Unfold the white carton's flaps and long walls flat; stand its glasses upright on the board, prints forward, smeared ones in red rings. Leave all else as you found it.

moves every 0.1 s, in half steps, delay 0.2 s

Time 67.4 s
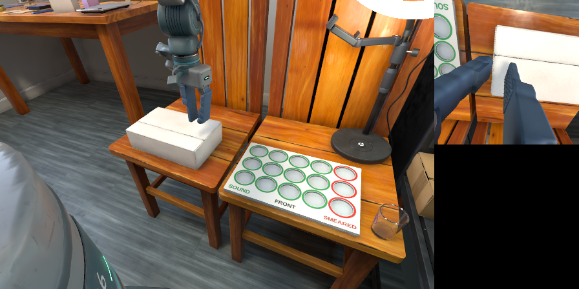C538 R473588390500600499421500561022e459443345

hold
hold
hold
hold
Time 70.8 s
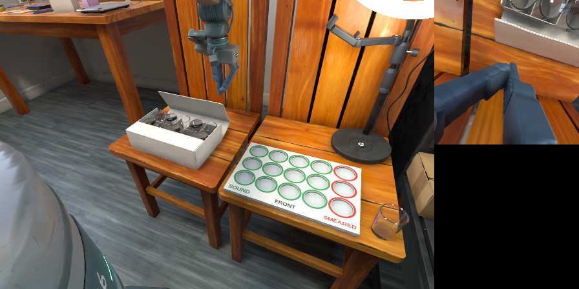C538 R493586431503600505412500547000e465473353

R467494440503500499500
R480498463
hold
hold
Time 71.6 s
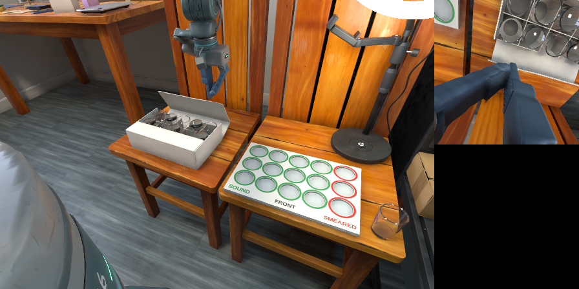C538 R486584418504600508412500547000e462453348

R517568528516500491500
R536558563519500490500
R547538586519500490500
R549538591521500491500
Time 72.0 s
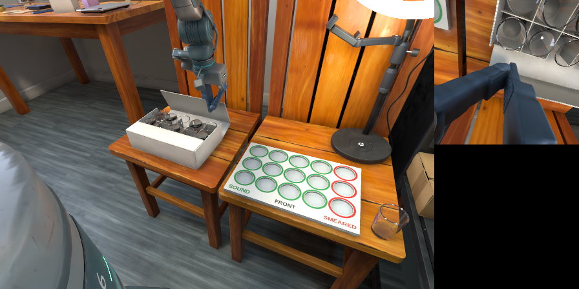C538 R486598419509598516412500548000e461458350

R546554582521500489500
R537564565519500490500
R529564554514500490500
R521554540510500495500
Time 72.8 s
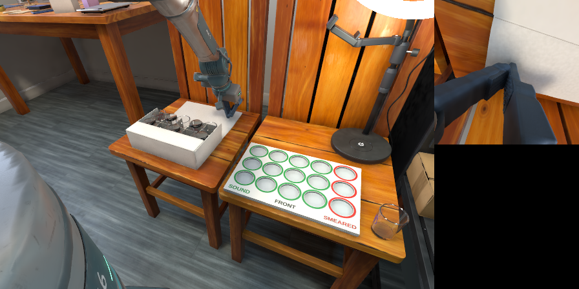C538 R500619445518593533412500548000e464497353

hold
hold
hold
R494460487
R489424479
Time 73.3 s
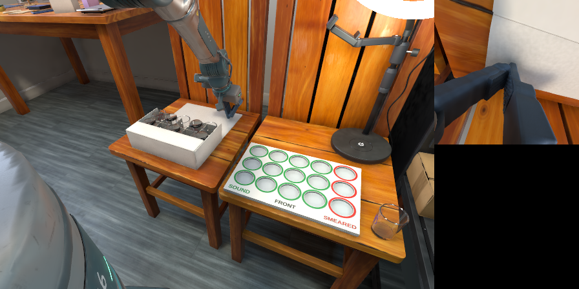C538 R500619445518592534412500548000e464499353

R485392473
R476396467500506504510
R460414466505520521509
R443446464508536535515
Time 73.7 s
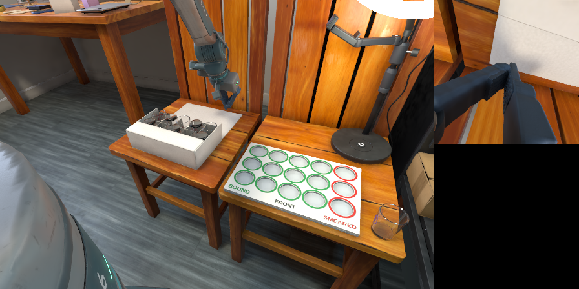C538 R498604441518592535412499548000e464481354

R436474465510546542500
R434490471509548544514
R436496472508550541500
R436496472507552537507
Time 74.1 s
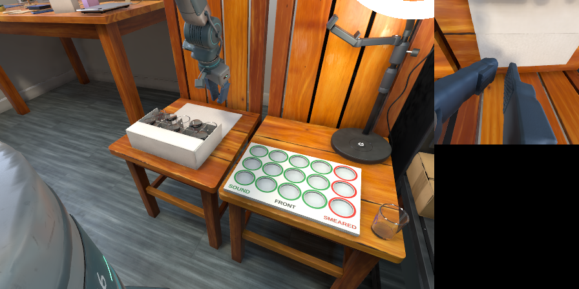C538 R486594434505592538431476568020e463463351

R436496472505552532500
R437496470503548520511
R432498466499532487500
R426500457492518459507
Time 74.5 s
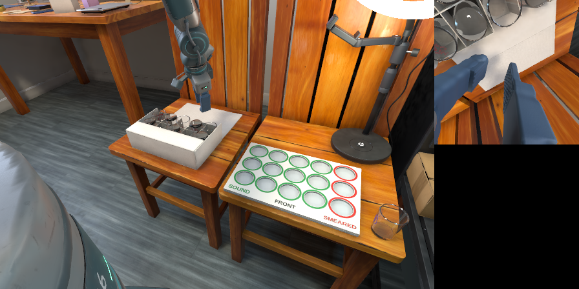C538 R473594429497591542469460586034e460457350

R427500455488524470500
R438500455489540496508
R442500461492550514500
R439500462492552521507
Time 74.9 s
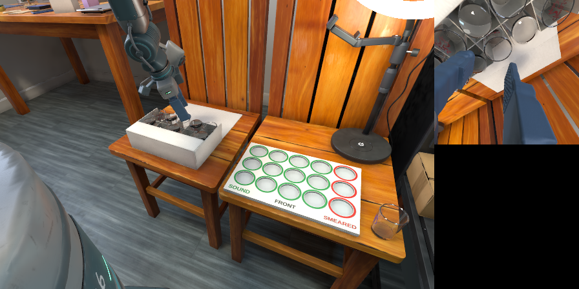C538 R459594421521591535481469593052e442452353

R437500463493552525500
R438500466492554527505
R443500470493550525500
R452498475493542523500
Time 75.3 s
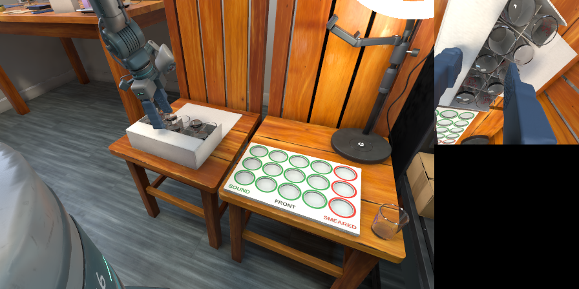C538 R446595414517596522521474594067e434450352

R470498484496524516500
hold
hold
hold
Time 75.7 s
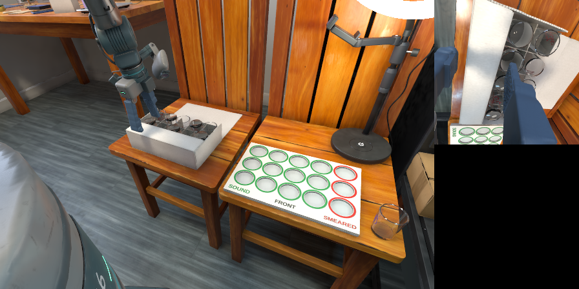C538 R438595410509598516546482587068e432449352

hold
R501518498500502500500
R501536496
R500542496
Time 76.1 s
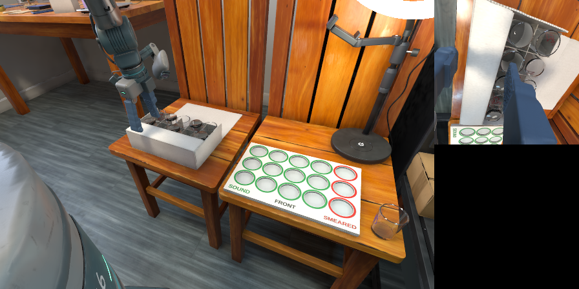C538 R438595410508598515547482587068e432449352

R498530499
R497516497
R497504492
R497498492
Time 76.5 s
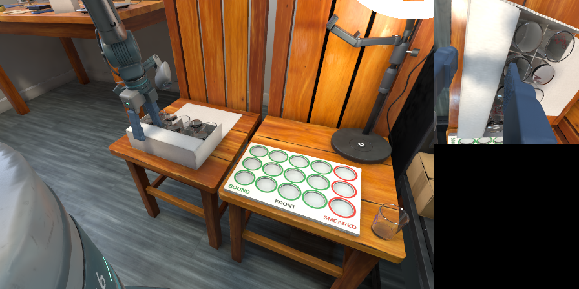C538 R438604409508599515547483586068e432456354

hold
hold
R500496500500500500483
hold
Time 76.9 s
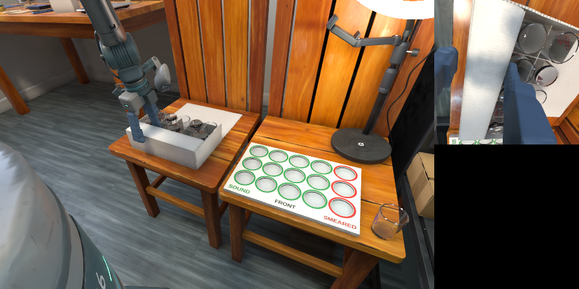C538 R437604408508598515547483586068e432456355

hold
hold
hold
hold
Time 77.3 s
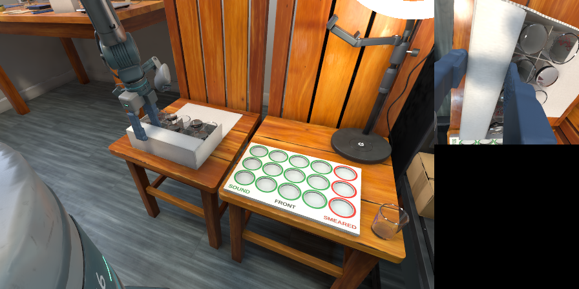C538 R437604408508599515547483586055e432456355

hold
hold
R503494499506500496500
R501492498509500493500
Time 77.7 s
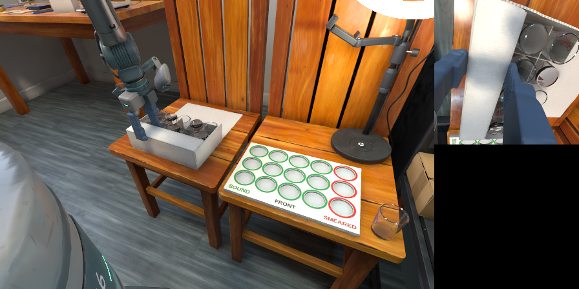C538 R437604408508599515547483586055e432456355

R501490496510500491500
R500492496511500493500
R500492496511500493500
R498492493510500495500
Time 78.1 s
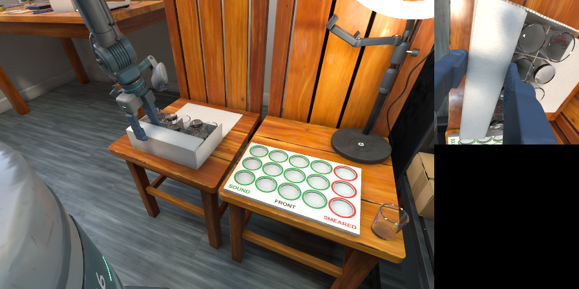C538 R437603408512597521546476585055e430455354

R500492494511500493500
R500490494512500492500
R500490494514500490500
R499488491517500489500
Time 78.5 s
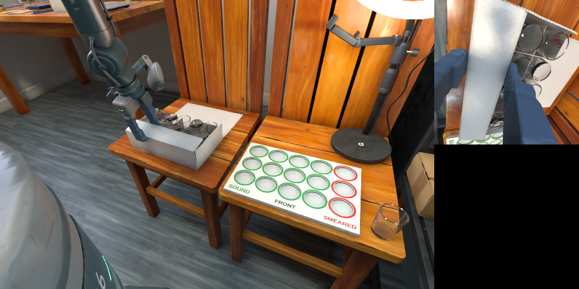C538 R437602408516595528545468583055e428453353

R498484489525500486500
R495480485532500482500
R492480482537500480500
R492480482540500479500
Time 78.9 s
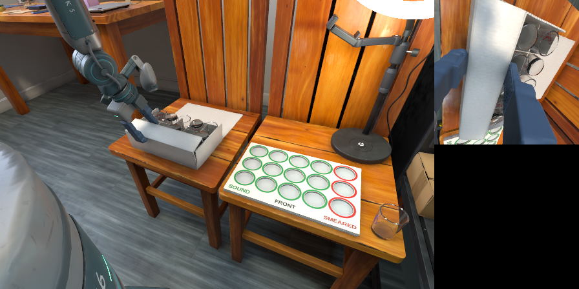C538 R436600407523588542542452577056e424452353

R489480479540500479500
R488482476541502477500
R485488471538502478500
R484492468536502479500
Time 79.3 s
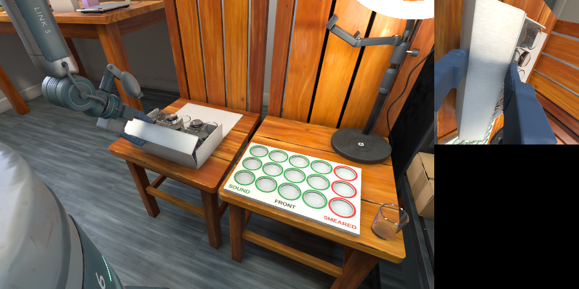C538 R434596402534569564533428561056e415456353

R484498468536500479500
R484502468536500479500
R484506468535500481500
R484508468533500480500
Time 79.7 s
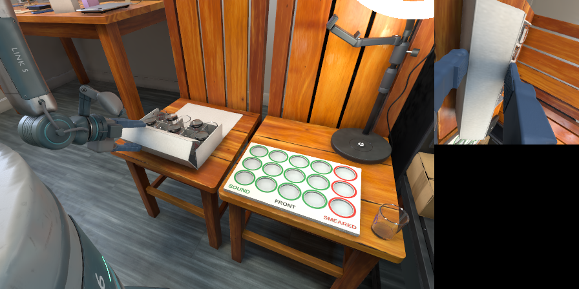C538 R430595396542546578522411541055e402468353

R483510470533500480500
R485514471535500481500
R485516473535500481500
R486516474535500481510
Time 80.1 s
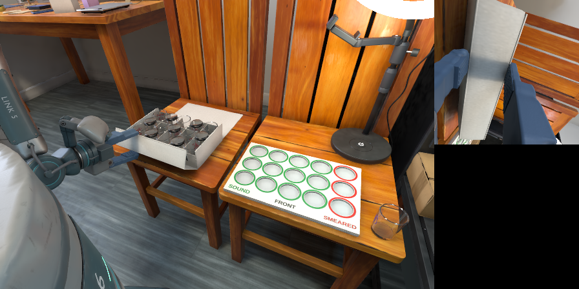C538 R427597389547523586511403520055e390487351

R492510482525500486500
hold
hold
hold
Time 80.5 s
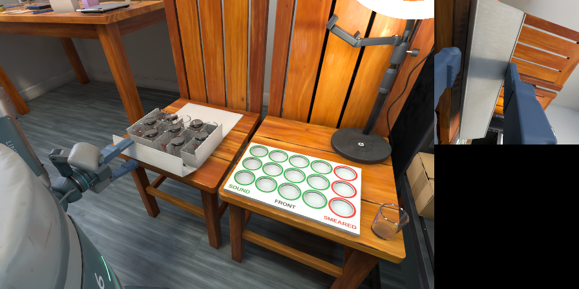C538 R424600384548501588500400501065e383507346

hold
hold
hold
hold
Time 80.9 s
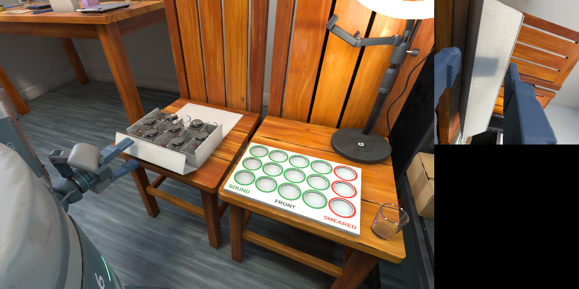C538 R424600384548500588500400500065e383508345

hold
hold
hold
hold
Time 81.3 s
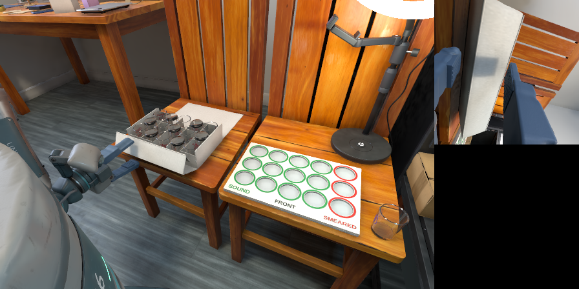C538 R424600384548500588500400500065e383508345

R491496473496502499500
R486496448486504497500
R505498442460510492500
R535502451436518489500
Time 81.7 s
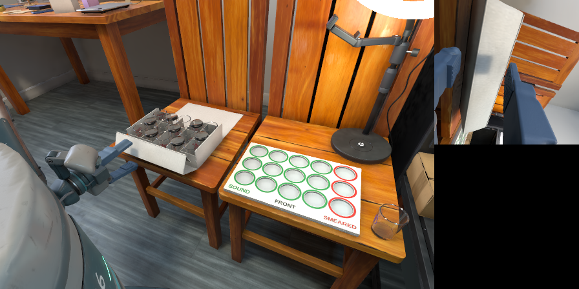C538 R424600383548501588500400502065e381507344

R554504454423524494500
R559506452421526500503
R560506448422524509500
R559504445424524520504
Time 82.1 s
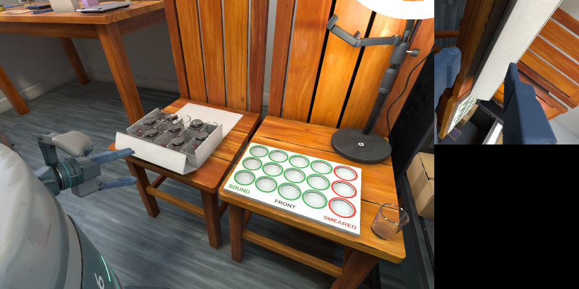C538 R430601370560536572497412547065e378490345

R559504445428526533500
R559504445433526543500
R557506451441522555500
R553504460453520561500
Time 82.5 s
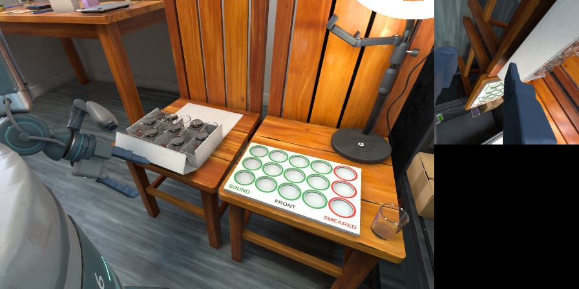C538 R443603359559575531520449584069e396463351

R541504477471516553500
R527502491487510540500
R519502494494506532500
R521500495496506528500
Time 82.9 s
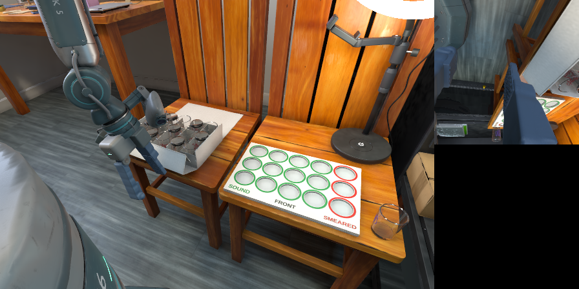C538 R452604353527596501543487589069e432448351

R522502493494506528500
R530506501502508541500
R545512511511508562500
R558512516526506574500
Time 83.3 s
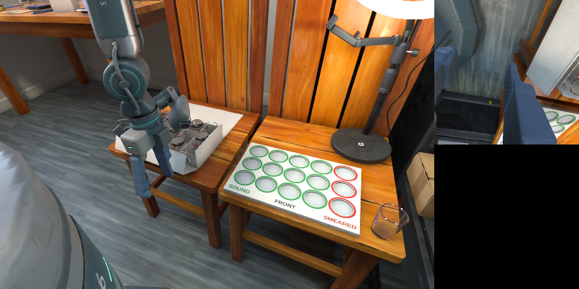C538 R457605352505600496548501588069e449446349

R561508521539504572500
R554504520544502559500
R546502515544500542500
R529502509531502525500
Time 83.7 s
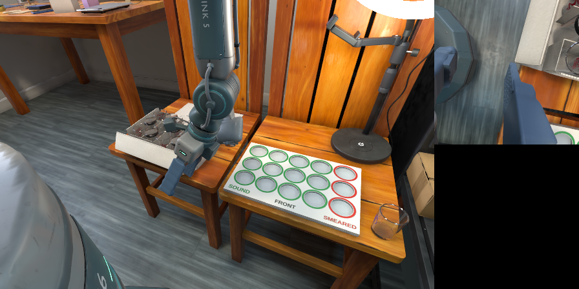C538 R467607356462592512549509587069e485454337

R512500502515502512500
hold
hold
R484512509
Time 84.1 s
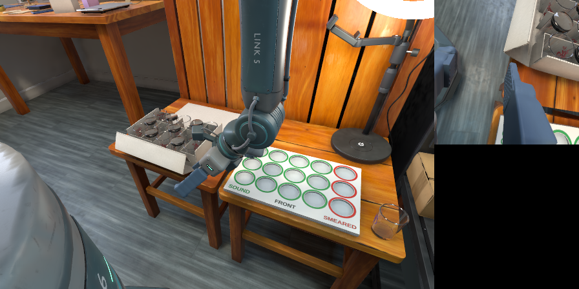C538 R474608358443576531548500588069e501465328

R469524520501498498500
R459524525
R456514520
R461502500
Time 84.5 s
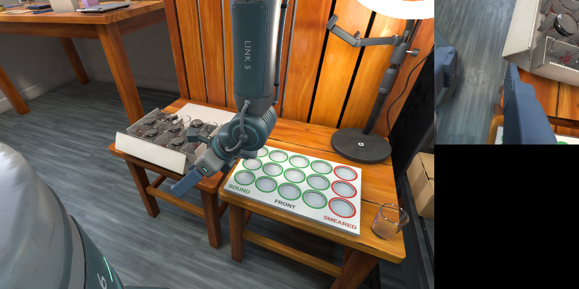C538 R470612361443577530547500588069e499467331

R467494479
R474490467
R477492464
R478496462
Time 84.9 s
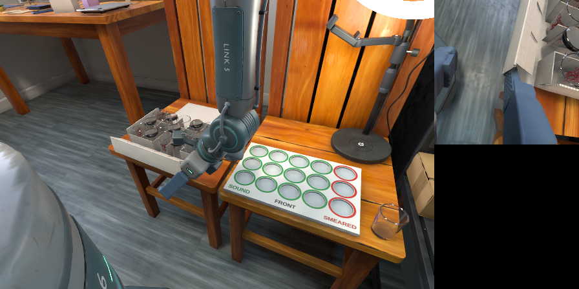C538 R462613360444577531547500588069e494468335

R479498460
R480498463
R480500463
R475506459
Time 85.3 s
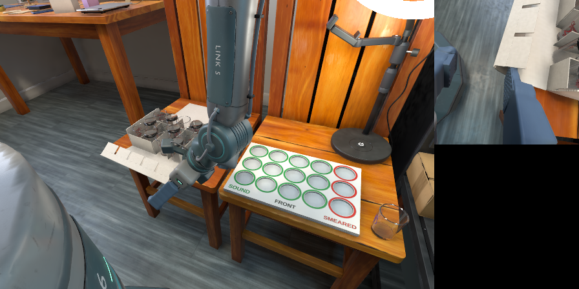C538 R458612352444577531547499588069e495468334

R471512457
R463514467
R457516477
R460522492
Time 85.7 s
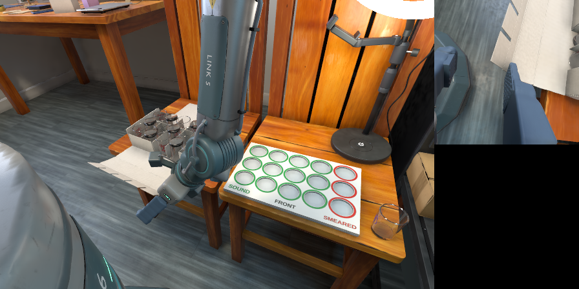C538 R453614344444577531547499588069e497470333

R470524501
R482514502
hold
R499498497
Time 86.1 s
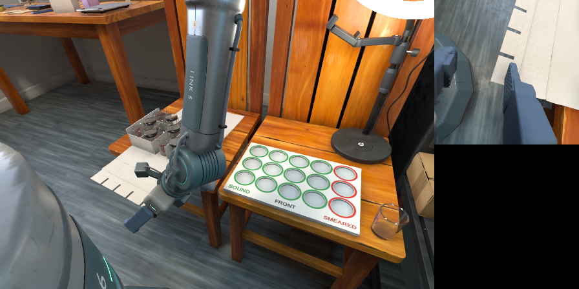C538 R445619343444577531547500588069e493476337

hold
R502492501
R513464505
R527434514
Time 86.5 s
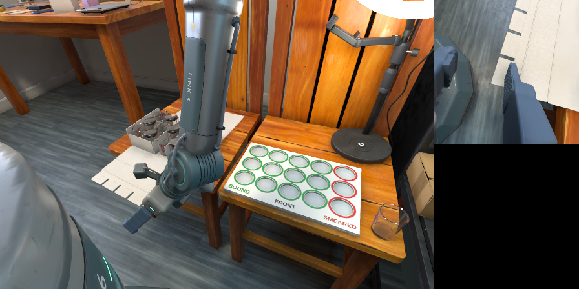C538 R445619343444577531547500588069e493477338

R544420536
R555422553
R552436554
R541450543
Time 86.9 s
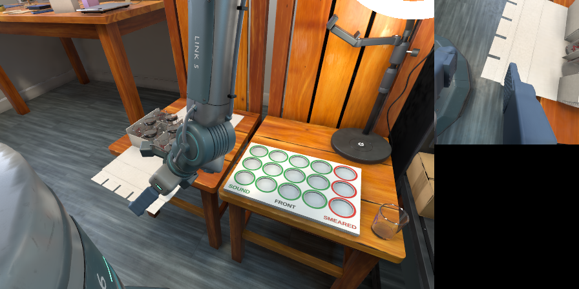C538 R452606348444577531547499588069e493465335

R523472524
R508488507500500500500
hold
hold
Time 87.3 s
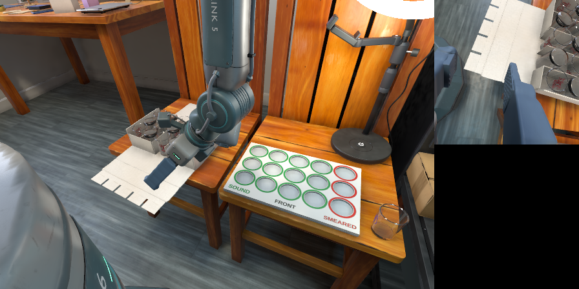C538 R459598356444577530547500588069e492454332

R503500510488490493494
R507502522474482484485
R510502531468480471500
R513502533469482463478
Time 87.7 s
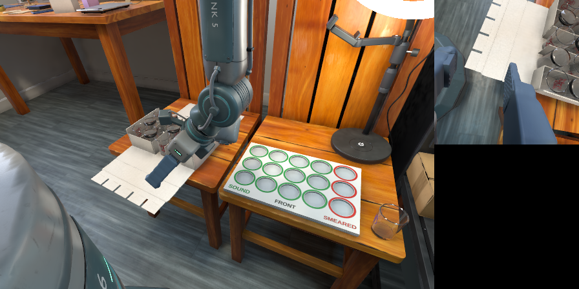C538 R460598357445580523543504590069e490453333

R516502536475486459500
R516502536482492457491
R516500538491496456500
R517498541499500457492
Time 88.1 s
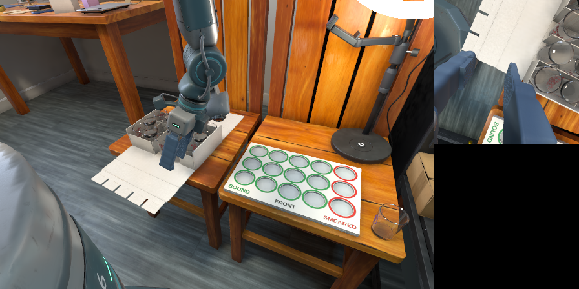C538 R462599364463593501535513593046e474447341

R515500540505504463500
R515500540511508470494
R511498538515510478500
R508496531516510485500
